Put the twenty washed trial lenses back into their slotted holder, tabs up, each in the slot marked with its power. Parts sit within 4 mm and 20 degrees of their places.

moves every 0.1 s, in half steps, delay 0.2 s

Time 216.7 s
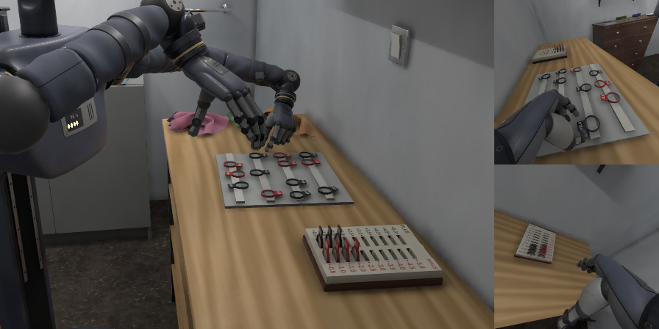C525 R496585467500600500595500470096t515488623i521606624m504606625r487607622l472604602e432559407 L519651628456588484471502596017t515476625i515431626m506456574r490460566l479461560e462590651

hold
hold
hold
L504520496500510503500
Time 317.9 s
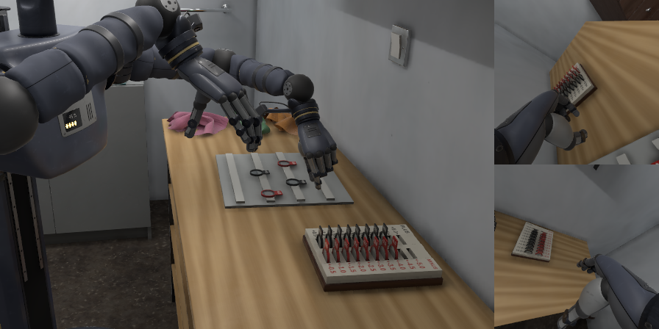C525 R494585464500600500595500468096t515488623i521606624m504606625r487607622l472604602e429559406 L543640544514599500483502598017t515475625i515431625m506456574r490460566l479461560e485592630

L448536575493498535500
L459534561494498528500
L470528544497498520500
L480524525499500513500
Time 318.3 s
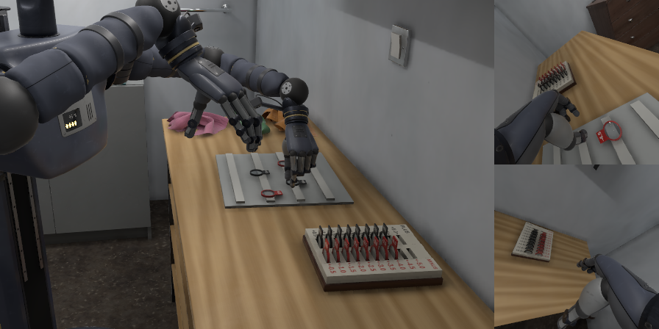C525 R494585464500600500595500468096t515488623i521606624m504606625r487607622l472604602e429559406 L530648561488599495480503598017t515475625i515431625m506456574r490460566l479461560e477593639

L490516513499500507500
L496508504
hold
hold
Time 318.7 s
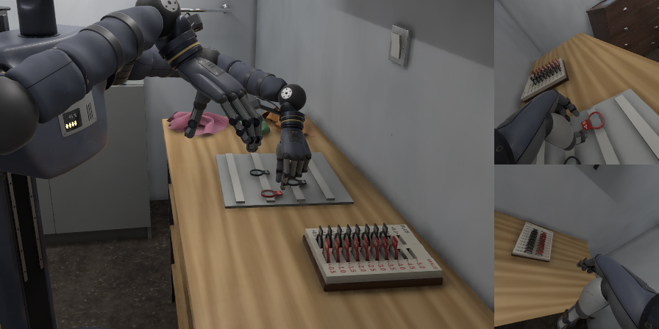C525 R494585464500600500595500468096t515488623i521606624m504606625r487607622l472604602e429559406 L528651563484598494480503598017t515475625i515431625m506456574r490460566l479461560e475593641

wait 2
L499520499
L497538497500500503500
L497536500
L500520500t500495500i500504500
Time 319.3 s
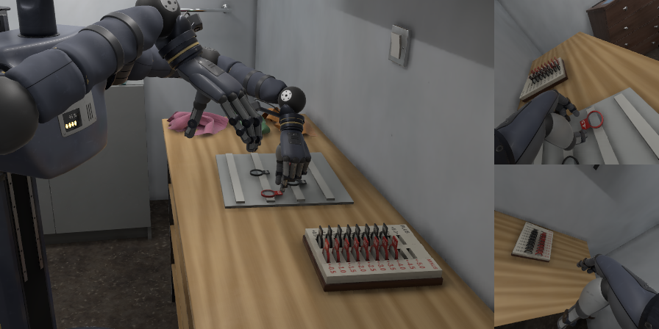C525 R494585464500600500595500468096t515488623i521606624m504606625r487607622l472604602e429559406 L527656563482598494480502598017t515475625i515431625m506456574r490460566l479461560e475595640

L500508500i500505500
L500502500500500497500t500495500i500505500
Lt500498499i500502499
Lt500493498i501506498m500500498r500500498l500499498
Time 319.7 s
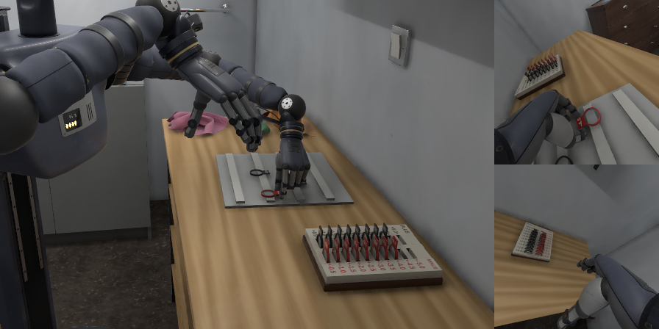C525 R494585464500600500595500468096t515488623i521606624m504606625r487607622l472604602e429559406 L527658563483598494480502598010t516471625i516435626m506456574r490460566l479461560e475596640

Lt500492498i501507498m500500497r500500497l500500497
L499498499501500499500m500500497l501500497
L500492497501500496500i500506499m500500497r500500497l501500497
L503482494501500493500t500496499i500504499m500500497r500500497
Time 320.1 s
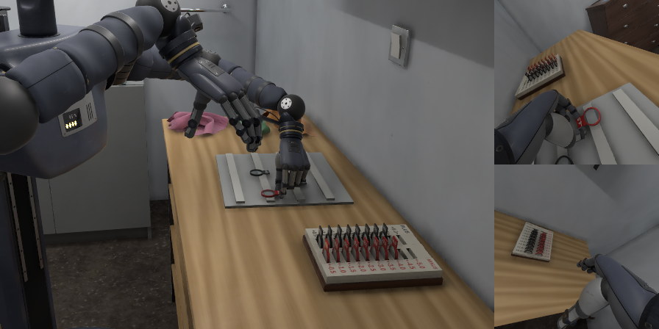C525 R494585464500600500595500468096t515488623i521606624m504606625r487607622l472604602e429559406 L527658563484598495480502598008t516470624i516437625m507456572r490460564l479461557e475596640

L514466483501500487500t500497499i500503499m500500497r500500497e507482499
L524454467503500483500r500499498l500499499
L538446448504502479500
L551442432504502476500
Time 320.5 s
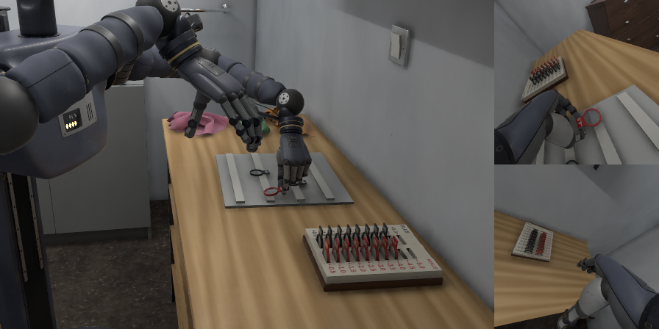C525 R494585464500600500595500468096t515488623i521606624m504606625r487607622l472604602e429559406 L531651559492600496480502598009t515470624i515436625m507456568r490460561l479460555e476593640

L558442425506502475500
L562446424506502475500
L564452422504502476500
L562456421501502476500
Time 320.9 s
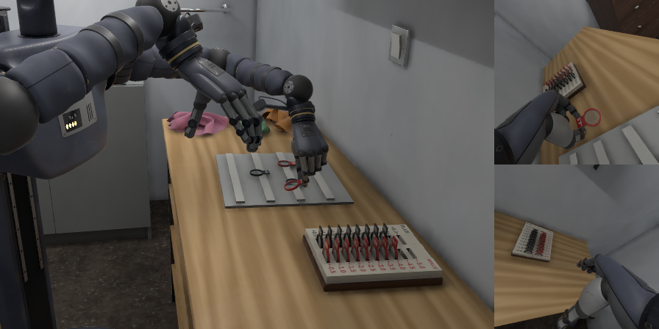C525 R494585464500600500595500468096t515488623i521606624m504606625r487607622l472604602e429559406 L545638542512599500483502598009t515470624i515436625m507456568r490459560l479460554e486592629

L564460419503502475500e544486428
L567464419504502476500t500495499i500504499e541482422
L565468418504502476500i500505499e537484418
L565474418504502476500t501494499m500500499r500499499l500500499
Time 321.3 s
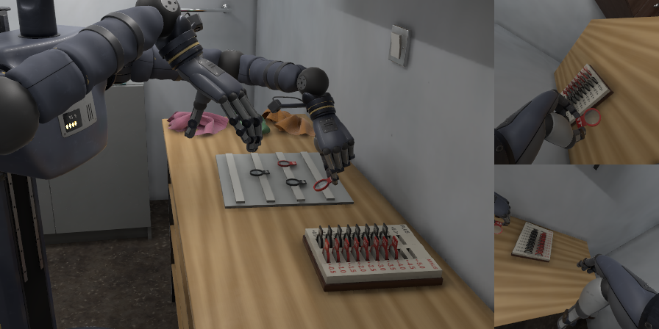C525 R494585464500600500595500468096t515488623i521606624m504606625r487607622l472604602e429559406 L558630527527596502484502599009t515470624i515436625m507456568r490459560l479460554e496589613

L568478418503502475500t501494499i501506499m500500498r500499498l500499499
L569482417503502475500m500499498l500499498
L568492415503502475500m500499498r499499498
L568502415504502473500
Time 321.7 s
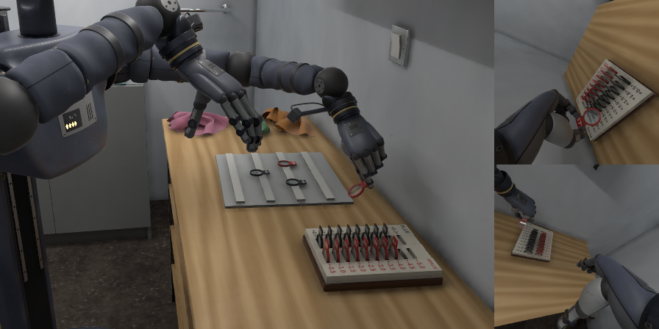C525 R494585464500600500595500468096t515488623i521606624m504606625r487607622l472604602e429559406 L573625509543590504486502599008t516470624i515436625m507456566r490458559l479459553e502587593

L568522418503502472500
L561540425503502472500
L544556448503502477500
L527558470501502482500
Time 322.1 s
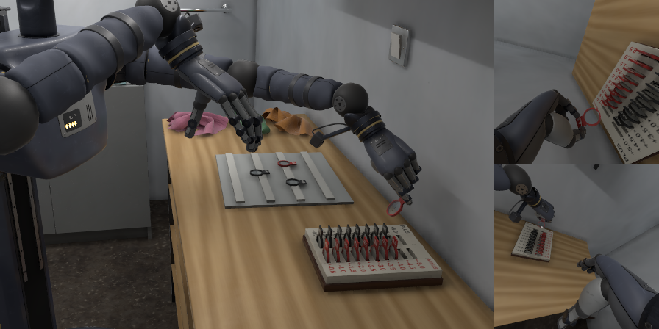C525 R494585464500600500595500468096t515488623i521606624m504606625r487607622l472604602e429559406 L589630490561579506488501599009t516470624i515437625m507455565r489457558l478459552e502589568

L513548490500500489500
L504532499500500494500t500495499
L501516501500500497500t500497499i500503499m500501501r500500501l500500501
Lm500501502r500501502l500501501
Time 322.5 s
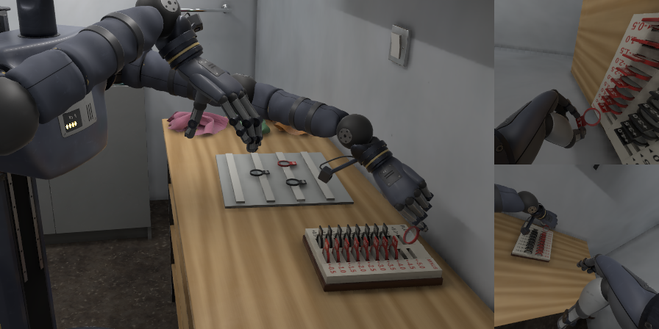C525 R494585464500600500595500468096t515488623i521606624m504606625r487607622l472604602e429559406 L592638488566575506489502599009t516470624i515437625m507455565r489457558l478459552e500594560

Ll501501502
hold
hold
L499520501
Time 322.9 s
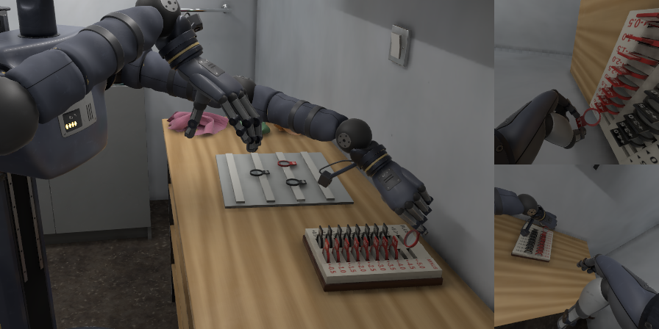C525 R494585464500600500595500468096t515488623i521606624m504606625r487607622l472604602e429559406 L592639488567574506489502599009t516470624i515436625m507456567r490459560l479460554e500594560

L499538501
L499534501
L499516499
L494506500e501498507
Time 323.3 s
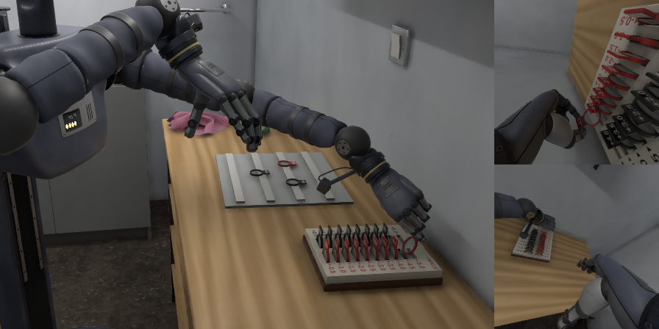C525 R494585464500600500595500468096t515488623i521606624m504606625r487607622l472604602e429559406 L592644488567574506489502599009t516470624i515436625m507456567r490458560l479460554e499597559

L490502499e501496516
L487496499e504494521
L484496499
L482498499
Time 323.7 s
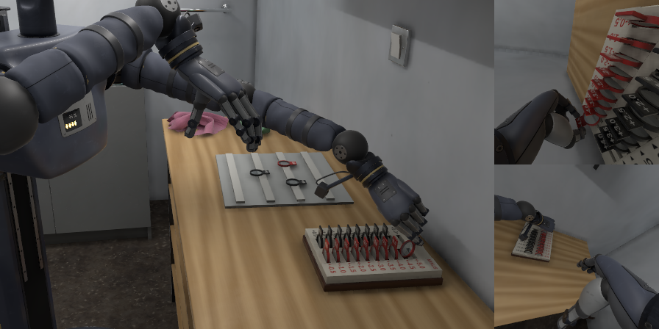C525 R494585464500600500595500468096t515488623i521606624m504606625r487607622l472604602e429559406 L590645487567574506489502599009t515470624i515436625m507456567r490458560l479460554e500597562

L482500499t500497500m500500501
L482504499t500499500i500501500
L482508499t500501500i500499500m500500499
L489508500t500502500i500498500m500500499
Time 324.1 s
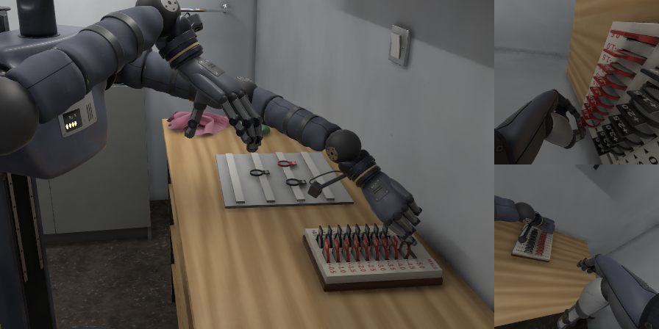C525 R494585464500600500595500468096t515488623i521606624m504606625r487607622l472604602e429559406 L586645487567574506489502599009t515470624i515436625m507456567r490458560l479460554e501597566

Lt500503500i500497500
Lt500503500i500497500
Lt500503500m500500502r500500502l500500502
Li500498500m500500505r500500503l500501503
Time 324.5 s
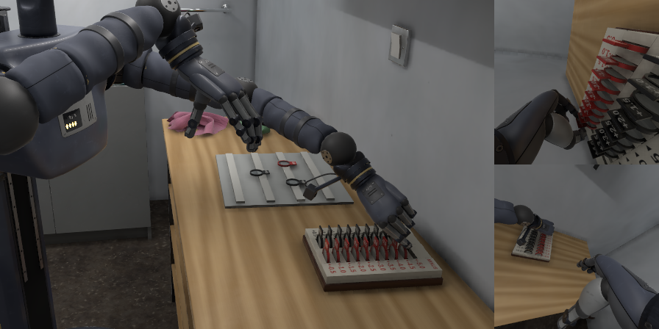C525 R494585464500600500595500468096t515488623i521606624m504606625r487607622l472604602e429559406 L585646487567574506489502599014t515473624i515433625m507456567r490458560l479460554e501597567

L499496501m499500506l500502503
L496482504m499500505r500500502l501501503
L492466514499500504500r500500502
L477454542499500513500
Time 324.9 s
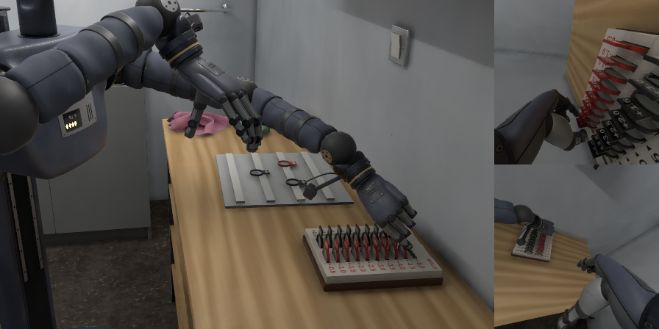C525 R494585464500600500595500468096t515488623i521606624m504606625r487607622l472604602e429559406 L584644488566575506489502599016t515475624i515431625m506457573r490459563l479461558e501597569

L462452572497500520500m500500501r500500501l500500501
L452464590497500525500r500501501
L448476595497500528500
L446488596496500530500r500501501e487486600
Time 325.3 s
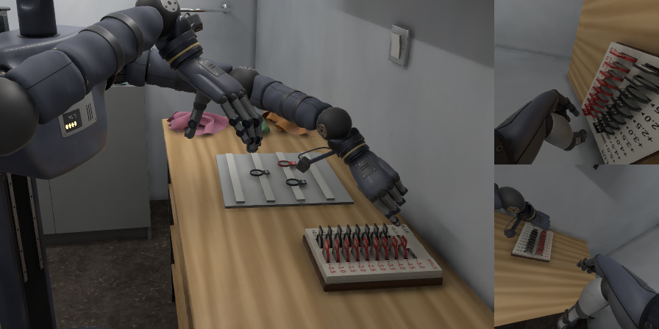C525 R494585464500600500595500468096t515488623i521606624m504606625r487607622l472604602e429559406 L577636500557582505488502599016t515475624i515430625m506457574r490459565l479461559e502593586

L446496596496500530500
L446500596497500531500
L446504596497500531500
L448506598497502528500
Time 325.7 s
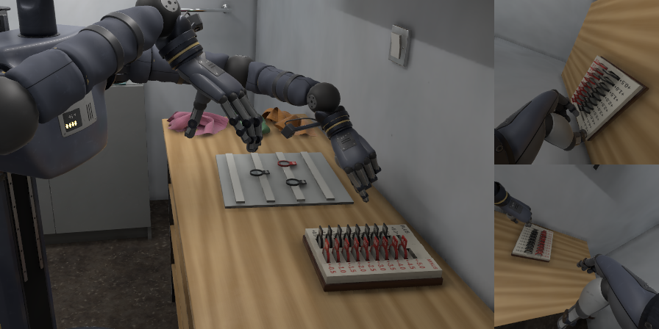C525 R494585464500600500595500468096t515488623i521606624m504606625r487607622l472604602e429559406 L563634523536593502488503599016t515475624i515430625m506457574r490460566l479461559e498591607

L448512598497500528500
L448512595496500530500
L448514595497500531500
L449516596497500531500e459492561
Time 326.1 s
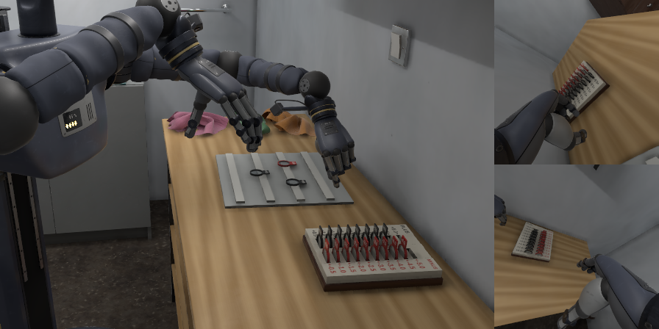C525 R494585464500600500595500468096t515488623i521606624m504606625r487607622l472604602e429559406 L551637543517599499488503599016t515475624i515430625m506457574r490460566l479461559e490592623

L449518596496500530500
L448518595497500528500
L448520595497502528500
L449522593497502528500
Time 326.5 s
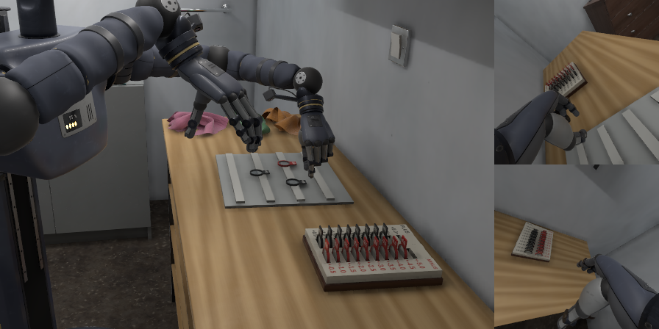C525 R494585464500600500595500468096t515488623i521606624m504606625r487607622l472604602e429559406 L541640561498600497487503599016t515475624i515430625m506457574r490460566l479461559e480591636

L450526595497500528500
L449528593497500528500
L450528589497500528500
L459526575499500524500
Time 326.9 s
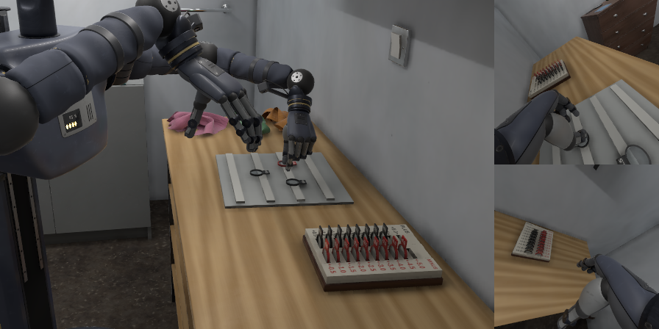C525 R494585464500600500595500468096t515488623i521606624m504606625r487607622l472604602e429559406 L529645581478597494487503599016t515475624i515430625m506457574r490460566l479461559e471590645

L469524557499500518500
L480520537499500513500
L489516520
L494510508
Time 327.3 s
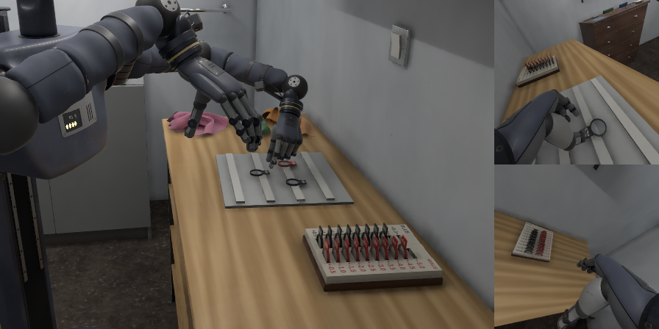C525 R494585464500600500595500468096t515488623i521606624m504606625r487607622l472604602e429559406 L521650594464593492486503599016t515475624i515430625m506457574r490460566l479461559e466590648

L499502501501500501500
L500500500
hold
hold
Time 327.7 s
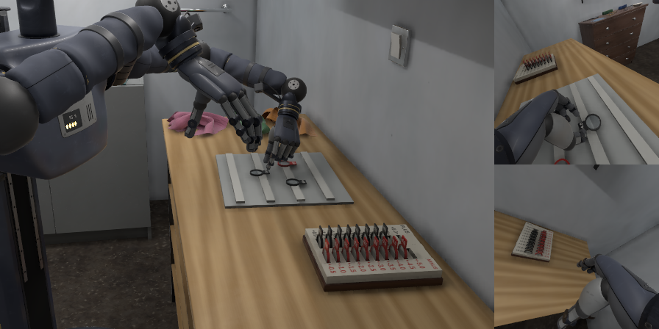C525 R494585464500600500595500468096t515488623i521606624m504606625r487607622l472604602e429559406 L520651595463593493486502599016t515475624i515430625m506457574r490460566l479461559e466590648

hold
L470502496t500495500i500504500
L442506490
L436516490500502500500t500495500i500505500
L449524491t500497500i500505500
